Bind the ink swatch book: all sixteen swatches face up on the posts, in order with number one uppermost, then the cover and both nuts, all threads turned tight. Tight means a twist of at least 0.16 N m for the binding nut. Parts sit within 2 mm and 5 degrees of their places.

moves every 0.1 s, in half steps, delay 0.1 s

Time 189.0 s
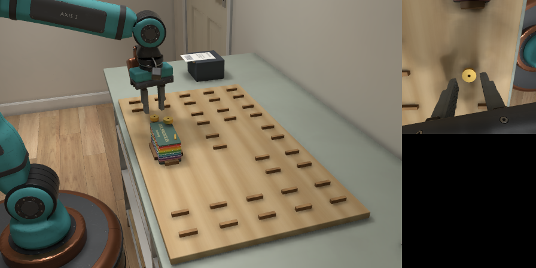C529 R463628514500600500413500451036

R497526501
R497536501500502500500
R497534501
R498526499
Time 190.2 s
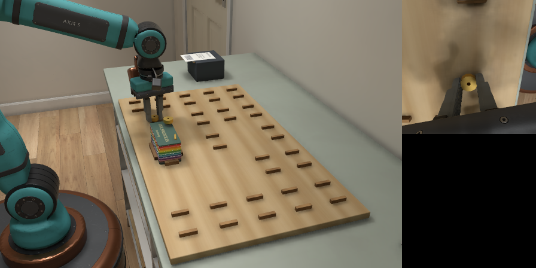C529 R463636514500600500412500452023

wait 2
R498486499
R499470497498498499500
R502440492498494499500
R505416482500488500500
R513400459500480500500
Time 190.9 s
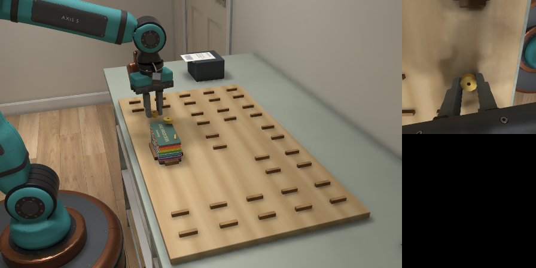C529 R464629513500600500413500450023

R523398437500472500500
R531412411500468500500
R537432395498466499500
R541458381497466500500
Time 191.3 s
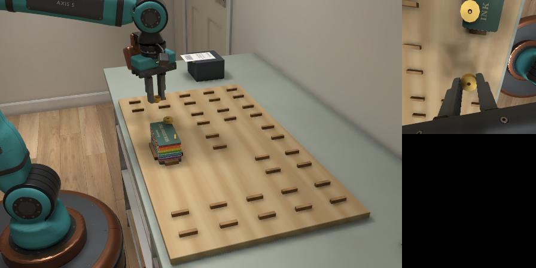C529 R468614501500600501423501436023

R543478372497464500500
R544492368497464500500
R545498367499464499500
R542500376499466499500
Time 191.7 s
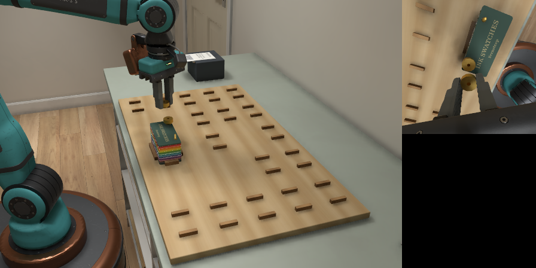C529 R475611483500600501435501424023

R537502393497466500500
R528502417497470500500
R520502443497476499500
R511500468
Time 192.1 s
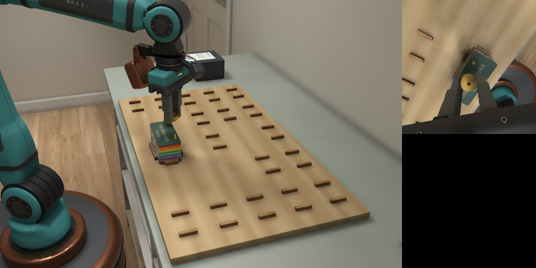C529 R481612465500600500451501413023

hold
hold
hold
hold
R496508500
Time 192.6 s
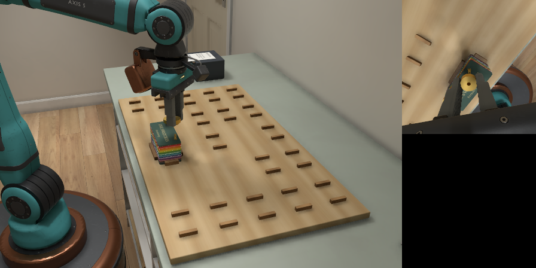C529 R482612463501600500454500411023

R496516500
R494526501
R496530500
R496530500500498500500
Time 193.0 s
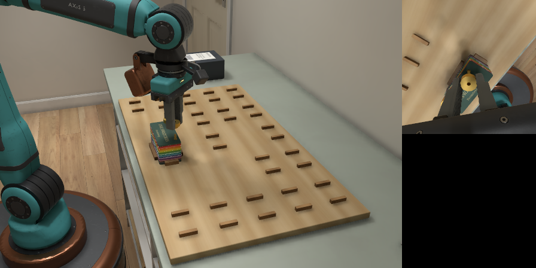C529 R481615463501600500454500411023

R497528499
R498522501
R498516501500500500500
R498512501
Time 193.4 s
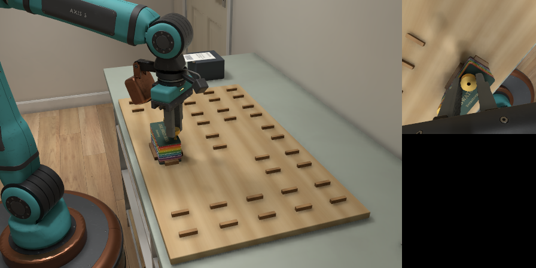C529 R481619463500600500454500411023

R498508501500508500500
R498504501500544500500
R498500501500588500500
R498500501500622500500
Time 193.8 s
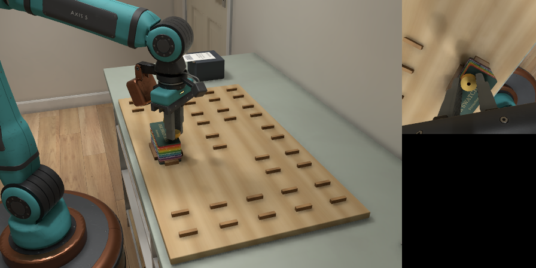C529 R481621463500600500438500421023

R498500501500638500500
R497500500500644500500
R497500501500646500500
R498500499500648500500
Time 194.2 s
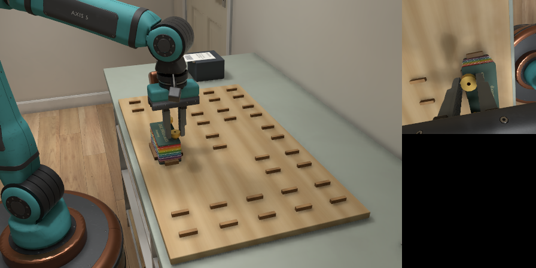C529 R481621464500600500401500487023

R498500500500650500500
R498500500500652500500
R498500499500652500500
R497500499500650500500
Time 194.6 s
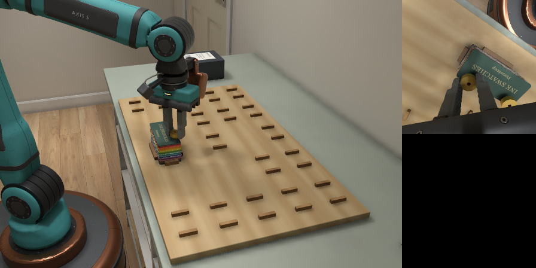C529 R482621464500600500418500557023

R496500498500650500500
R496500499499650502500
R496500500499652502500
R496500499500652502500
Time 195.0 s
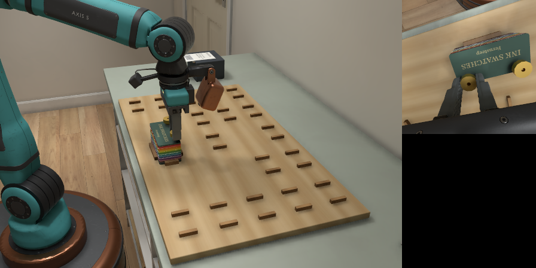C529 R482621463500600500497500600023

R496500500500652500500
R496500499500650500500
R496500500500650500500
R496500501498650501500
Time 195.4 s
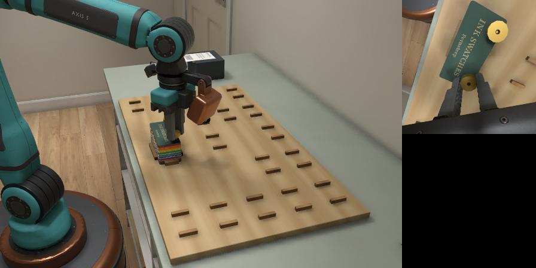C529 R482621463500600500572500569023

R496500502499650501500
R494500501499650502500
R496500501500652500500
R496500501500652500500
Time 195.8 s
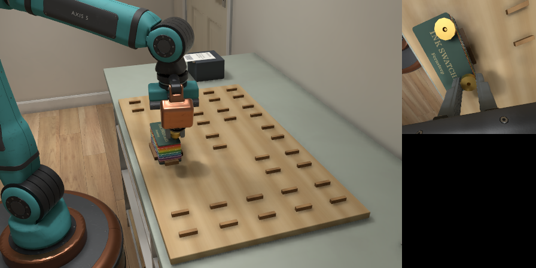C529 R481621463500600500600500492023

R496500500500652502500
R496500501501650502500
R496500502501650502500
R497500503500648500500
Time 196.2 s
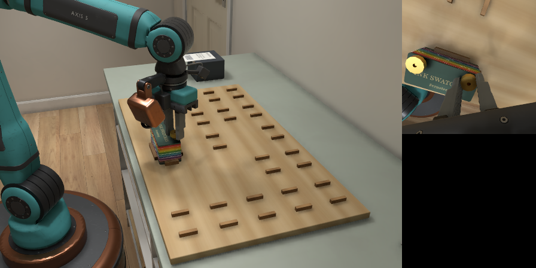C529 R481621463500600500569500427023

R496500502500644500500
R497500501500612500500
R498500501502568500500
R498500500500530500500
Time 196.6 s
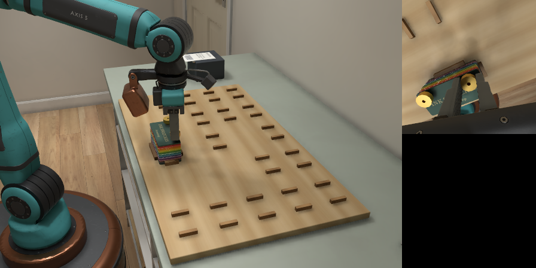C529 R481621463500600500502500400023

hold
hold
hold
R498500500500500500510
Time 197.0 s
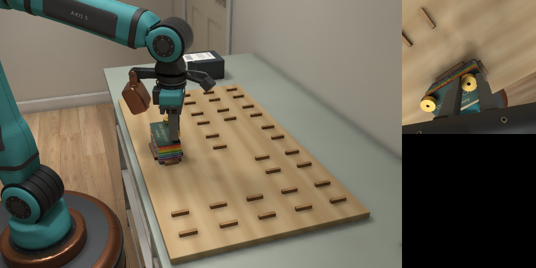C529 R481621463500600500494500400023

R498500500500500500508
hold
hold
R498498500500486500500
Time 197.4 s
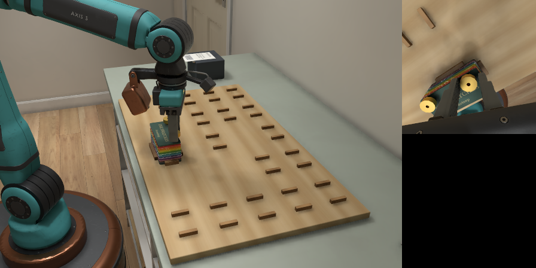C529 R481621463500600500494500400031

R498498500500446500500
R498498500500406500500
R498498502500376500500
R498498502500364500500
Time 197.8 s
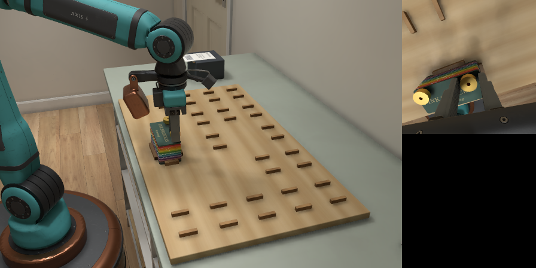C529 R481621463500600500524500403031

R497498501500360500500
R497498501500358500500
R499498501500358500500
R498496501500360500500
